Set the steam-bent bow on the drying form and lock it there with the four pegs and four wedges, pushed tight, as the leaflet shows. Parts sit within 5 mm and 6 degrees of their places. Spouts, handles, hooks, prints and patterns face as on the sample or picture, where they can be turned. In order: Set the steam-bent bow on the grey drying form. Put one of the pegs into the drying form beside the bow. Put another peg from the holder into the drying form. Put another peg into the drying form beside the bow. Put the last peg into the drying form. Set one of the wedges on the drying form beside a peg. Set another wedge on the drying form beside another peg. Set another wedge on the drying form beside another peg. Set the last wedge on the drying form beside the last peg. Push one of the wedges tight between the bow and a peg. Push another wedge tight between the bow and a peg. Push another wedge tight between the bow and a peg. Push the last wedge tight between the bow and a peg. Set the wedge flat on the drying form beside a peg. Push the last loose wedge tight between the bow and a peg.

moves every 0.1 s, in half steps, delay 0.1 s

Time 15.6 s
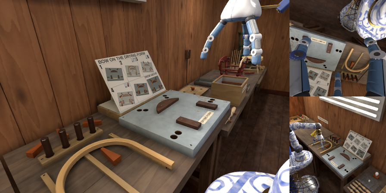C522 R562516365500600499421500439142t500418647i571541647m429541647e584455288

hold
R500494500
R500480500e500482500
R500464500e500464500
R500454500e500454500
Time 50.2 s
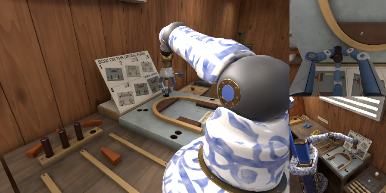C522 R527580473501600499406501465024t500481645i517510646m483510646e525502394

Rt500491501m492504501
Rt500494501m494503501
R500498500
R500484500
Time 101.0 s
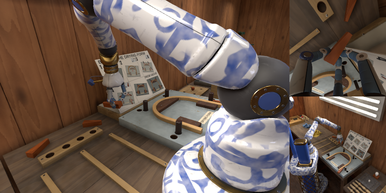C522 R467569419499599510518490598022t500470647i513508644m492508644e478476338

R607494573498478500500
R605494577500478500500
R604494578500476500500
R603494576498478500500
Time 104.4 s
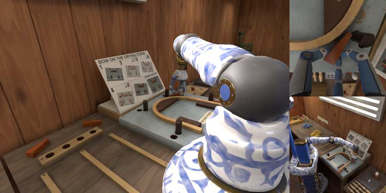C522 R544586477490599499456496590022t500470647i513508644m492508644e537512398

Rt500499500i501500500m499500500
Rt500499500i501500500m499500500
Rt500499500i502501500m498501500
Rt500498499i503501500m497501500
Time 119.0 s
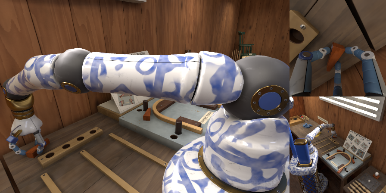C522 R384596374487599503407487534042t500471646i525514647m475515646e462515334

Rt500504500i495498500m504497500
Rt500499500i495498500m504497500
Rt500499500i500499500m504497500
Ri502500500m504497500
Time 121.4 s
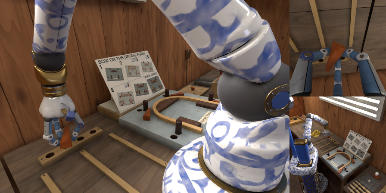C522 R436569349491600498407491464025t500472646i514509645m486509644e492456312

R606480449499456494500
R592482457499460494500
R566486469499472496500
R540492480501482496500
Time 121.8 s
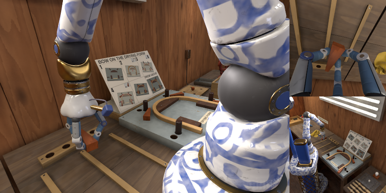C522 R455565339494600495420492440025t500471646i514509645m486508644e508446311

R520496491
hold
hold
hold
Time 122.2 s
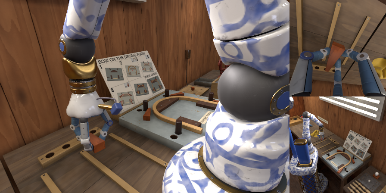C522 R458565338495600495422494437025t500471646i514509645m486508644e510445311

B498500500
B491498500
B480496500
B469494500
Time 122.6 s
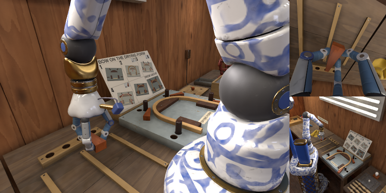C522 R461565339496600495422494437025t500471646i514509645m486508644e514445313

B460492500
B453491500
B445489500
B439488500
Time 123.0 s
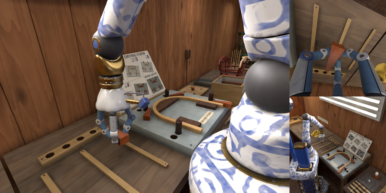C522 R480565347496600495422494437025t500471646i514509645m486508644e533445320

B436488500
B434488499
B432487499
B433487500
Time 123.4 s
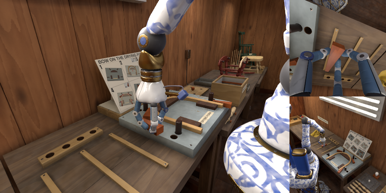C522 R507565357495600495422494438025t500471646i514509645m486508644e559445330

B435487500
B440488500
B445489500
B453491500
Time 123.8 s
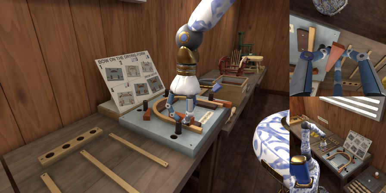C522 R532565367495600495422493438025t500471646i514509645m486508644e584445340

B461493500
B471494500
B480496500
B491498500
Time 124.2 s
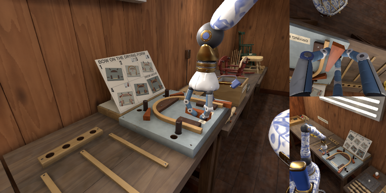C522 R545565371495600495422493438025t500471646i514509645m486508644e597445344

hold
hold
hold
hold
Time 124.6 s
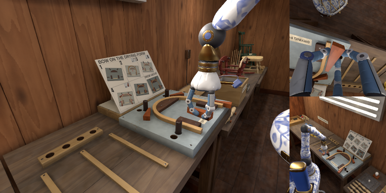C522 R545565371496600495422494438025t500471646i514509645m486508644e597445345

hold
R498512500503502496500
R498526498505502495500
R496544497507502493500
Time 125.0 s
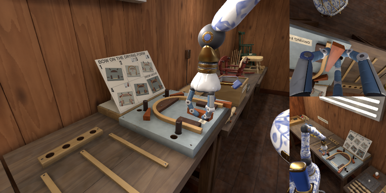C522 R545568371498600497422496438025t500471646i514509645m486508644e594447344

R496554497507502493500
R496556497507502495500
R500552498505502497500
R502548500
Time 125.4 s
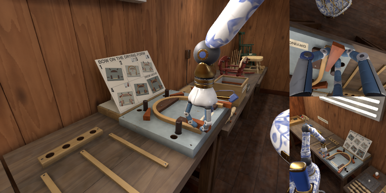C522 R544579371502600502421503439025t500471646i514509645m486508644e584452341

R502546500
R500534500
R500520500
hold
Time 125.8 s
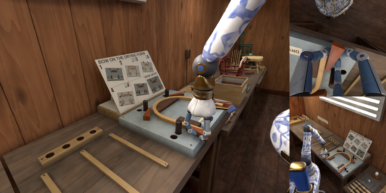C522 R544587371502600502421503439025t500471646i514509645m486508644e579456343

hold
hold
Rt500511496i499496499m501496499
R500498500t500504499i500498500m500498500
Rt500499500i501500500m499500500
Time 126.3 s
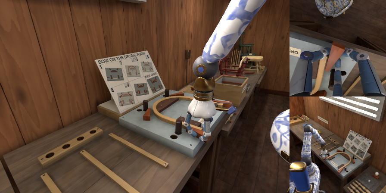C522 R544587371502600502421503439026t500471647i514510645m486509644e579456343

Rt500498500i502500500m499500500
Rt500498500m498501500
Rt500498500i503501500m497501500
Rt500498500i503501500m497501500
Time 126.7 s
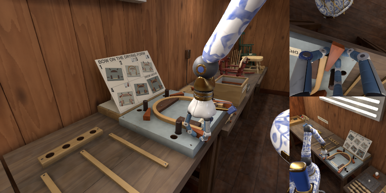C522 R544587371502600502421503439031t500468647i516510645m484510644e579456343

Ri503501500m497501500
R500496500t500501500i507504501m493504501
R500486500t500503500i507504502m493504502
R498472500m494503502
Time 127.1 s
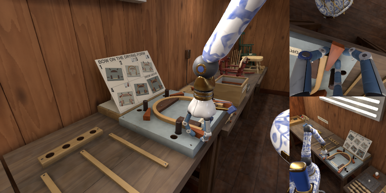C522 R544585371502600502421502439040t500468647i522513646m478513645e580456343

R494450501502502500500i503502501
R487434504502506498500
R471442515507514497500m499501500
R449460528511524494500i501500500e479518468
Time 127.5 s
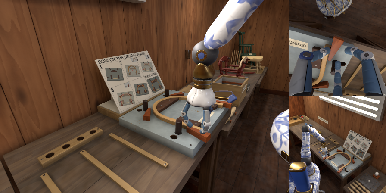C522 R541574373502600504418504443043t500470647i525515647m475514646e586452340

R422484542516536490500
R407502549522544490500m499500500
R397510558526548490500
R395512559528548492500
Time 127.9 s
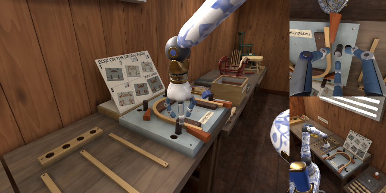C522 R523572383514598516406518472044t500470647i526515647m474515646e570466333

R395512559529546495500
R397512560529546497500
R406512553529540499500
R421512546524534500500
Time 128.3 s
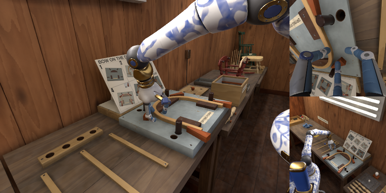C522 R502574396526592530403524509044t500470647i526515647m474515646e553492338

R446510533518524503500
R466508521511514504500
R484502510506506503500
R495500505
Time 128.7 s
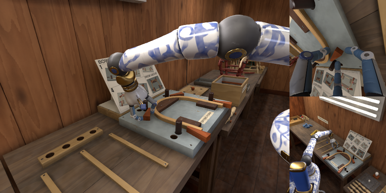C522 R494575400529589535405522523044t500470647i526515647m474515646e548504345

hold
hold
Rt500501500
Rt500511500i498500502m502499502
Rt500527500i496500506m505497506
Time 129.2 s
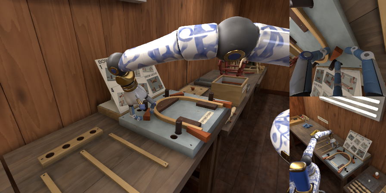C522 R494575401529589535405522523044t500471647i526515647m474515647e548504345

Rt500545494i492499508m509494508
Rt500550484i487497505m506496507
Ri489497502m507496502
Rm504497500
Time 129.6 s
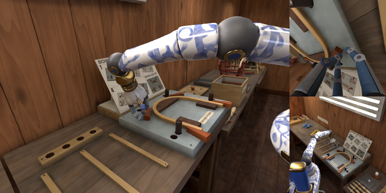C522 R494575401529589535405522523030t500522639i518515655m479512656e548504345

Rt500503498i497498500m504497499
Rt500496503i497497497m505497497
Rt500485510i496495485m507497486
Rt500479511i497494467m504498468
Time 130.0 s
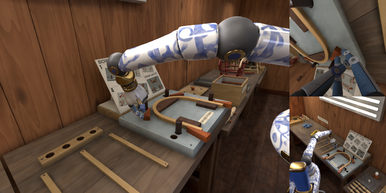C522 R494575401529589535405522523023t500528635i511511653m486507653e548504345

Rt500475511i506500460m495503460
Rt500483507i507503471m492506469
Rt500487506i503505481
Rt500493502i503503494m498503494
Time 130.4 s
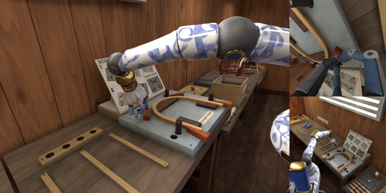C522 R494575401529589535405522523009t500505646i514507613m485508612e548504345

Ri502502497m498501498
R500502500m499500499
R501512504
R501524508
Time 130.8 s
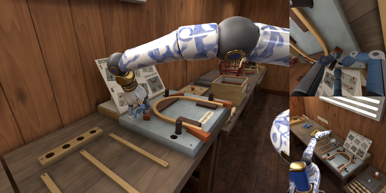C522 R494576401529589535405522523010t500500647i516510608m483509608e548505346

R502536512500500498500
R504544515
R503540519498502498500
R503526521
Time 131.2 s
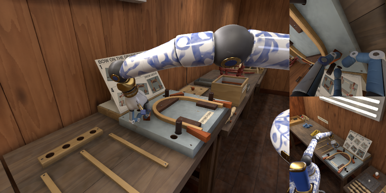C522 R494584404530588535406523523010t500500647i516510608m483509608e547510349

R504514527
R505504529
R505500529
R505498531
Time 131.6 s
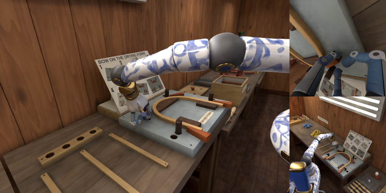C522 R495586409531589535406523524010t500500647i516510608m483509608e547512353

R505498531
R505500531
R504500527
R504500523
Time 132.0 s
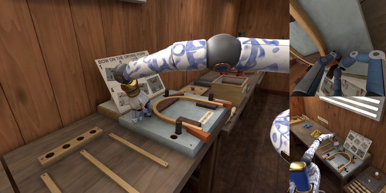C522 R496586416531589535406523524010t500500647i516510608m483509608e547514358

R503498517502500502500
R502498512
R502498511
R500500510
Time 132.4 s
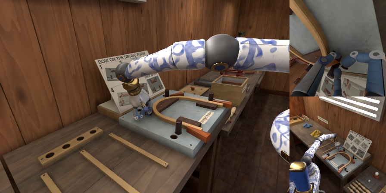C522 R497586419530589535406522524010t500500647i516510608m483509608e548513359

R500500510
R503500509
R503500509
R501500508
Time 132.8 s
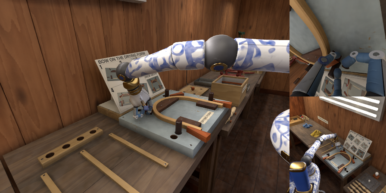C522 R497586421530589535406522524009t500500647i516510608m483509608e548513361

hold
hold
hold
hold
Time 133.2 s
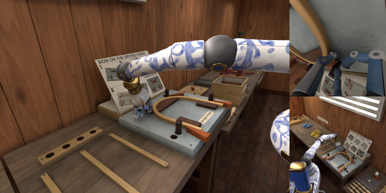C522 R497586422530589535406522524009t500500647i516510608m483509608e548514361

hold
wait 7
R500500502500500502500
R499500504502500502500
R497498504502500502500
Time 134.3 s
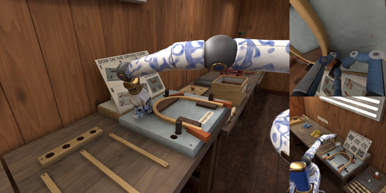C522 R497586422529589535405522524010t500500647i516510608m483509608e548513361

R497498506t500501499
R497500506502500502500
R497500506
hold
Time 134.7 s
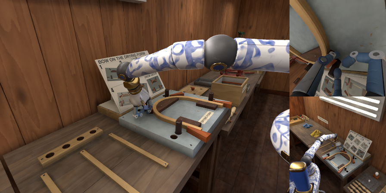C522 R496586422528589536405520524010t500499647i516510608m483509608e548513361

Rt500502499
hold
hold
R504500503t500503499
R506500503
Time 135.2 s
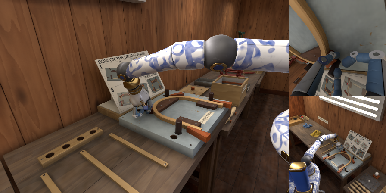C522 R496586422528589536405520524010t500499647i516510608m483509608e548513361

R508500503498500498500
R508498503499500496500
R508500503499500496500
R508500503t500498501
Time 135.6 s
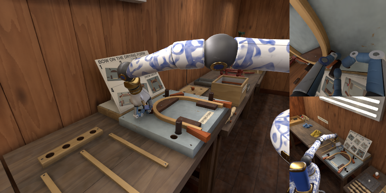C522 R497586422529589535405522524011t500503645i516510608m483509608e548513361

hold
Rt500496502
Rt500495502
hold
Rt500495502
Rt500496503
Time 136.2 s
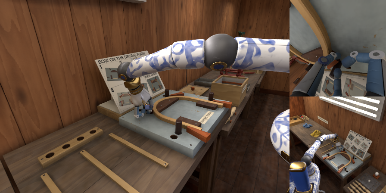C522 R498586422530589535406522524010t500501645i516510608m483509608e548513361

R502498502t500496503e499504492
R502496502504496511500e498472461
R504494501507494521500
R508490501507496519500
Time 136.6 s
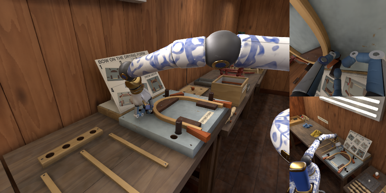C522 R498586422522590538404515522011t500498648i516510608m483509608e548507354

R506486501504498511500t500499500
R504486503
R501486504t500501499
R501488506
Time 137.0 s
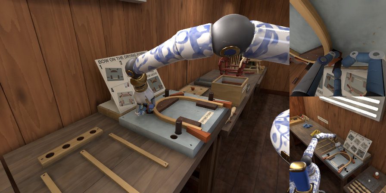C522 R498583422518590539403510521011t500497648i516510608m483509608e549502350

R502490511t500502499
R504492515
R505492519t500502499
R504496523t500502499
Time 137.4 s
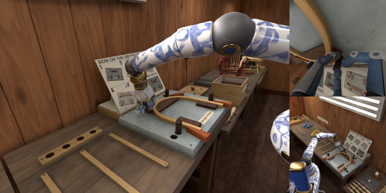C522 R498582422517591538403510521010t500498647i516510608m483509608e549501351

R506496525
Rt500503499
hold
Rt500503499
Rt500503499
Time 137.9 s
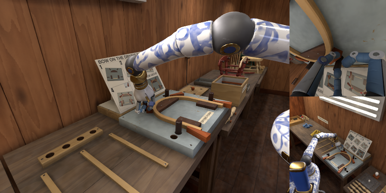C522 R498582422517591538403510521010t500499647i516510608m483509608e549501352

hold
R505500521t500503499
R503500519
R502502514
R502504511502498500500
R504506511495494503500t500503498
R502508511491488507500
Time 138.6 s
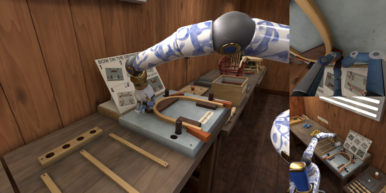C522 R499582422517591538403509520010t500501647i516510608m483509608e549500352

R502508511488486508500
R502510511486484510500t500501500
R502510511486484510500
R503508509486484510500t500498501
